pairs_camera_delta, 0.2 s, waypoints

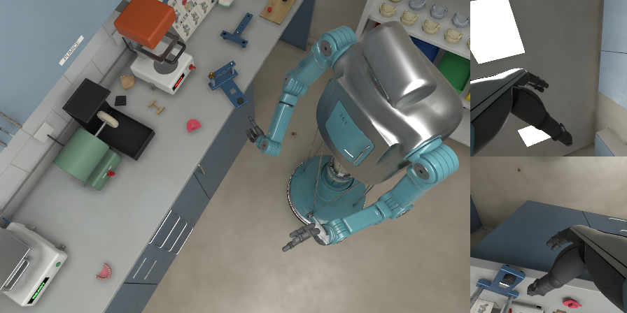R 69 -142 1776, -46 -78 43, -2 49 87, 86, tips 15 -4 125, 24 98 125, 6 97 125. L 159 250 1114, -89 36 -30, -9 49 86, 96, tips 15 12 123, 21 -106 124, 4 -106 125. Base. Camera 2548, -7 -32 -94

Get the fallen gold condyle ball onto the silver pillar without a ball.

R: position x=+14 y=-31 z=+16 rotation rx=+12.0 ry=+0.4 rz=-6.8 grip=-1 thumb thumb_x=+0 thumb_y=+0 thumb_z=+0 index index_x=+0 index_y=-1 index_z=+1 middle middle_x=+0 middle_y=+0 middle_z=+0 | L: position x=+0 y=+0 z=+0 | base forward=+0 left=+0 turn_left=+0.0
